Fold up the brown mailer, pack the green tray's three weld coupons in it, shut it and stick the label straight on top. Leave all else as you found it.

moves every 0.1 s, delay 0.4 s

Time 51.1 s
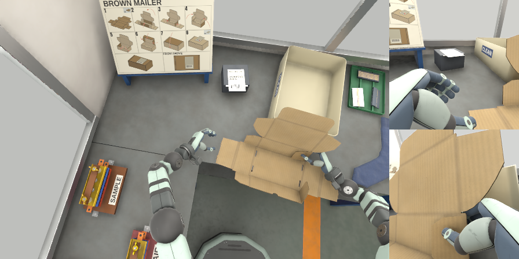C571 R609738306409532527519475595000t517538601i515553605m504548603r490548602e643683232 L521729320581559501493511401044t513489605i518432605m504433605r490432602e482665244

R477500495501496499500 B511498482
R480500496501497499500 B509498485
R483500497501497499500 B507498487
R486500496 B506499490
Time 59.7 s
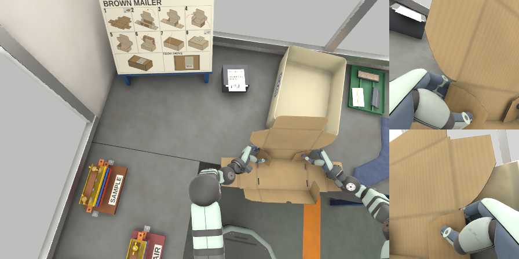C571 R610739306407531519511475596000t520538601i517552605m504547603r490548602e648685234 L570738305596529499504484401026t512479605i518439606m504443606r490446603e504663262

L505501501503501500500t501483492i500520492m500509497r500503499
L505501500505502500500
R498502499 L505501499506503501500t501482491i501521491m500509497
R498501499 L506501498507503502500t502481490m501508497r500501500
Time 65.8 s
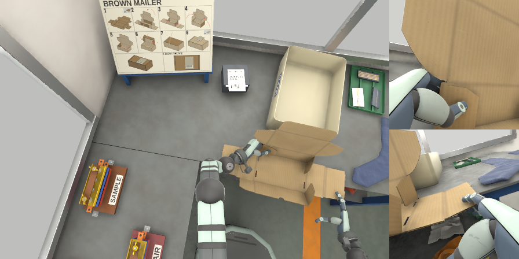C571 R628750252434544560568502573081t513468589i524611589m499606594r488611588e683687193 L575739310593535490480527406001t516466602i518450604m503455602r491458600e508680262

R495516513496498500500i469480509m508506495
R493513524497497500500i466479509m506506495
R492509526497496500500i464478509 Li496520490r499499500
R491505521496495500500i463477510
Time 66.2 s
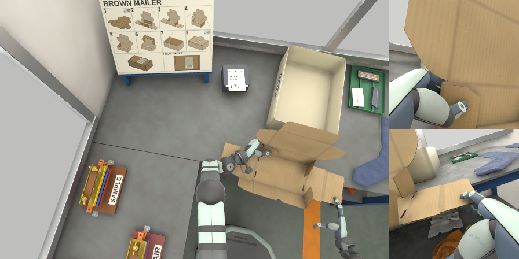C571 R627755251434544561569503572081t513468589i533612587m504608592r489611588e681692194 L576738310593535490480528406001t517466602i520450605m503455602r491458600e509679262

R492496514496494500500i463476511m504501500
R491487508497493500500i464476510m504499501
R491488504498493500500i467475510m505498502
R491496501i471475509m506497503
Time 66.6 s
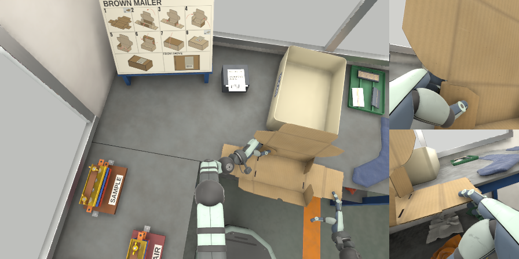C571 R627755259437544564570497571081t513468589i536611587m507614587r489611588e679693199 L574739311593535491481528406001t516466601i519450605m503455602r490458601e508680262

Rm506496504 Li497521489r501502499
Rm506495505
Ri476480505m507494505
R493505500499495505500i476481504m507494504
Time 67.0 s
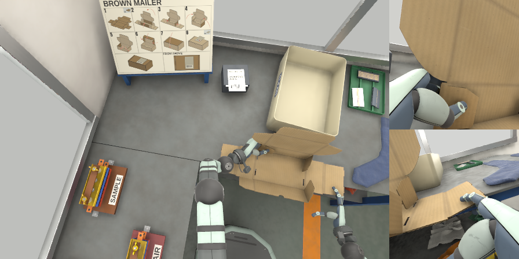C571 R627750261436543563569496573081t513468589i525608591m503615587r489611588e681689198 L573739312593536492481528406001t515466601i519450605m503454602r489457601e508680262

R494504499504495510500i476482504m507494503e498508499
R494504498506495512500i476484504m507494503e498514494
R496503497506496512500i478486503e499514491
R503503494503497509500i479486502m507496502e503506487
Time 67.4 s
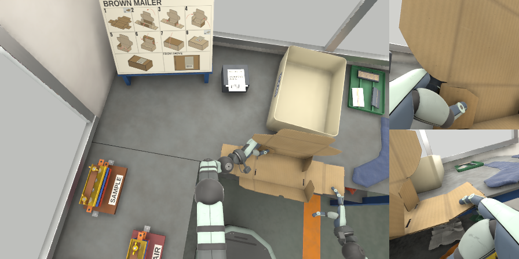C571 R627750262434540564568496573081t513468589i523606593m502612590r489611588e681689198 L574739312593536492481528406001t514466602i518451604m503454602r490457601e508680262

R509503490i480488502e507497482
R514503488i480491501m506499501e509492479
R517504488i480494499m506502500e509490481
R520504487i480498496m506504498
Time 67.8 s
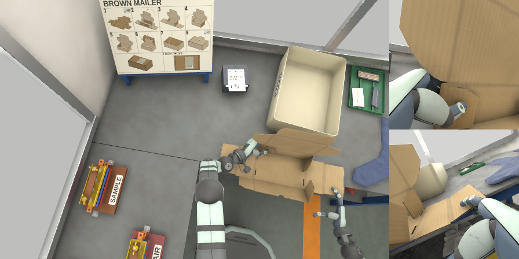C571 R627749261428522566567497574081t513468589i518604594m504609592r489611588e680696194 L574739312593535491481528406001t514466602i518451604m503454602r490457601e508680262

R521504486i479501494m506505496 Li498522488m501506497
R522504486i479506492m506505496
R522504487i479509491m506505496
R516503490i479509490m507507495 Lt491479488m501504498
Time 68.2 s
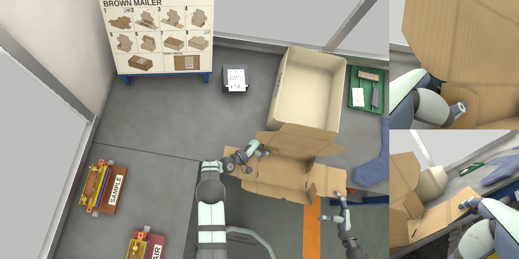C571 R633749258426520564565498576081t513468589i518597598m504606595r489611588e683693186 L576739310593535490480527406001t516467602i518451604m503456601r490459600e509680262

Ri481508489m508506495
Ri482507489
Ri497506495m501497502 Lt491479489m500503498
Ri505503499m498494504
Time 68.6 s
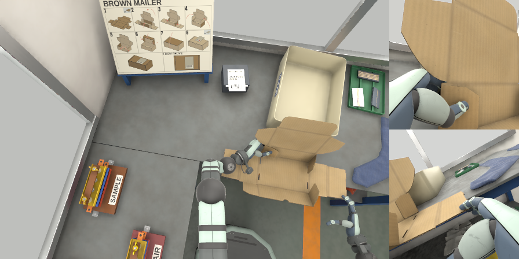C571 R640749253425521563564498577081t513468589i514602595m502608593r489611588e685690182 L576739310593535490480527406001t517467602i518451604m503457601r490459600e509680262

Ri507502500m497493505
R498498499i507503499
R498498500m497495503
R498499500i503502499
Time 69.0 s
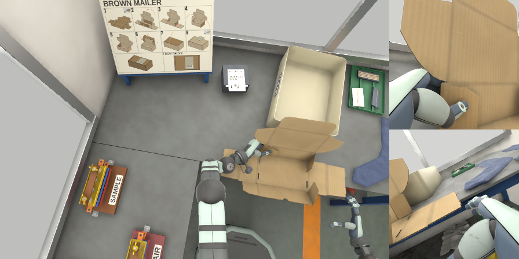C571 R642750252426522564566500575081t513468589i508608590m507617586r489611588e685690181 L575739311593535490480527406001t517467602i518451604m504457602r490459600e508680262

hold
Ri502500500
hold
R499505498498500499500 L499501499502500500500
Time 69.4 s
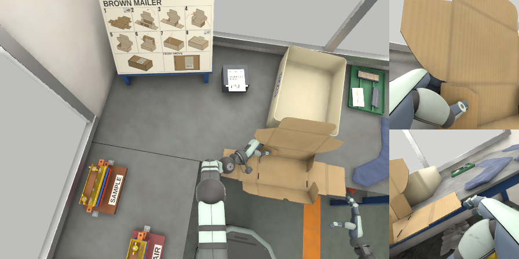C571 R641750252427522564566500575081t513468589i516610590m503611590r489611588e685690181 L575739311593535491480527406001t517467602i518451604m504457601r490459600e508680262

R498517496495501497500 L501502497504500500500
R497522495493502496500 L503502496505500499500
R496516498494501496500
R492508503495501496500
R485503509495501496500 L500502499501500501500
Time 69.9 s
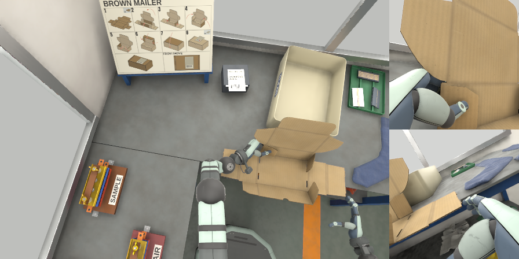C571 R641752252427524564566501575081t513468589i518610590m503611590r489611588e685691182 L575739311593535491480528406001t517467602i518451604m504457601r490459600e509680262

R479499513493501496500
R474498516492502495500
R476497514493502495500
R484495509497500496500
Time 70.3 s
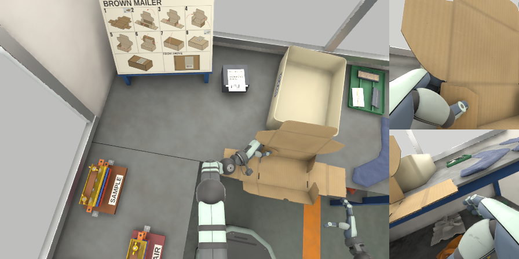C571 R638758253430535562568504573081t513468589i518610590m503611590r489611588e684692185 L576739310593535492481532407001t517467602i518451604m504456601r490459600e509681261

R493489505501498496500
R497482503505497496500
R499481502506497496500 Lt490479489m500503499
hold
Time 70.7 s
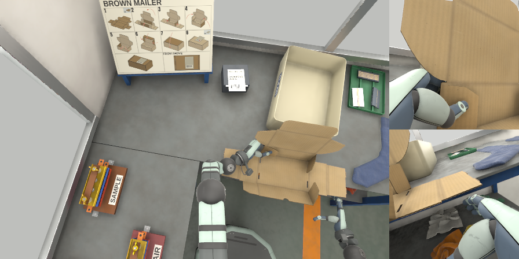C571 R629758259434545560570506571081t513468589i518610590m503611590r489611588e682691191 L576739310593535492481532407001t517467602i518451604m504456601r490459600e509681261

R499497500
hold
Ri501500500
hold
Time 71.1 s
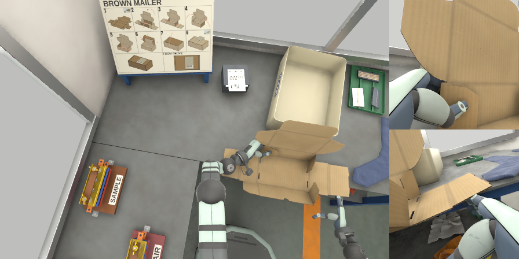C571 R628751260434545561567498574081t513468589i517610590m503611590r489611588e683689190 L576739310593535492481532407001t517467602i518450604m504456602r490459600e509681261

hold
R500500500
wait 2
R500499499
hold
R500499499500499499500t500501501i501499501m500498502r500499501
R505494498501496493500t500502501i500499501m500499501r500498502
R511488496502493487500t500506504i500497502m500498501r500496504 L500503499
R514484495502492484500t500514509i500492505m500495502r500496503
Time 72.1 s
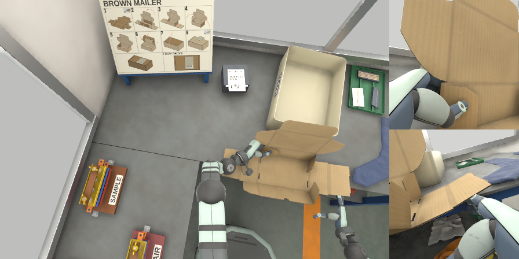C571 R628752260434545561567498574081t513468589i518610590m503611590r489611588e683689190 L576739310593535492481532407001t517467602i518450604m504456602r490459600e509681261

R514483495502492482500t500518511i500489506m500493503r500495503 L499503498
R512483496502492483500t501522510i500488506m500492503r500497502
R509483498502492484500t501524508i500488505m500493503
R501483500504495484500t501521505i500490504m500494503
